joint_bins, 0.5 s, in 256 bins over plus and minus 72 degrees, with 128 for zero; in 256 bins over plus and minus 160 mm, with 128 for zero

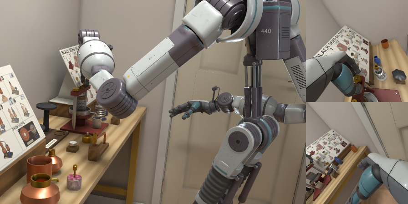R joints -27 13 4 123 56 -30 33, 390 -166 68, 37 83 -42, 87 -46 -16, 119, tips 21 -14 152, 30 130 154, 6 130 154. L joints 39 31 -25 102 44 -75 -2, 711 180 208, 2 -2 -100, -85 53 -3, 36, tips 20 -29 153, 33 -84 154, 9 -85 155. Torso joints 555. Base. Camera -663 1419 634, 59 -76 -26, -77 -63 11

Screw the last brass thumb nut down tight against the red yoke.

128 128 128 128 127 128 128 255 128 128 128 128 128 128 128 128 128 124 115 128 136 76 106 187 72 129 126 128 128 128 128 128 128 128 128 128 128 128
